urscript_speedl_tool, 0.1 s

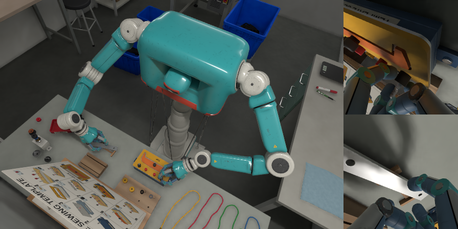R -278 969 445, 45 89 -7, 87 -45 -20, 0, tips 0 23 85, 20 0 123, 0 30 123, -21 0 123. L 29 958 281, -80 55 -25, 54 84 11, 0, tips 0 -23 85, 15 0 123, 0 -17 123, -15 0 124. Base. Camera 1855, 6 83 55, 100 -8 0

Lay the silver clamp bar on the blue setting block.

speedl(in_tool([0.000, 0.000, 0.000, 0.00, 0.00, 0.00]), a=5) # right
rq_move(255) # right
set_thumb([0.000, 0.000, 0.000]) # right
set_index([0.000, 0.000, 0.000]) # right
set_middle([0.000, 0.000, 0.000]) # right
set_ring([0.000, 0.000, 0.000]) # right
speedl(in_tool([0.000, 0.000, 0.000, 0.00, 0.00, 0.00]), a=5) # left
rq_move(255) # left
set_thumb([0.000, 0.000, 0.000]) # left
set_index([0.000, 0.000, 0.000]) # left
set_middle([0.000, 0.000, 0.000]) # left
set_ring([0.000, 0.000, 0.000]) # left
set_base([0.000, 0.000, 0.00])
